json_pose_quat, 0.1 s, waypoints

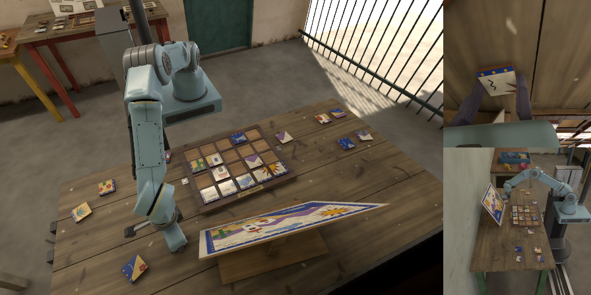R -181 -606 16, 0 0 -100, -20 98 0, 52. Base. Camera -113 -899 656, 22 63 -75, 93 -37 -4
{"arm": {"position": [-0.181, -0.606, 0.016], "rotation": [0.002, 0.101, -0.995, -0.001], "gripper": 0.052}, "base": [0.000, 0.000, 0.000]}

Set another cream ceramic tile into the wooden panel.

{"arm": {"gripper": 0.048}}
